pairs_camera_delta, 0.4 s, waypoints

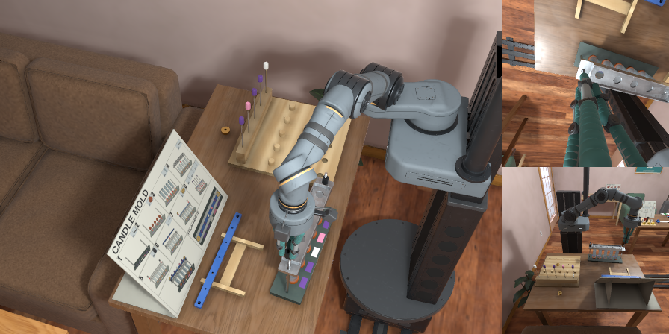R 91 203 1454, 0 64 77, -61 -61 50, 16. Base. Camera 1498, -1 -62 -78

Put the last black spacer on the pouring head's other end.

position x=+5 y=+4 z=+4 rotation rx=-0.4 ry=+0.0 rz=+0.0 grip=-7 | base forward=+0 left=+0 turn_left=+0.0
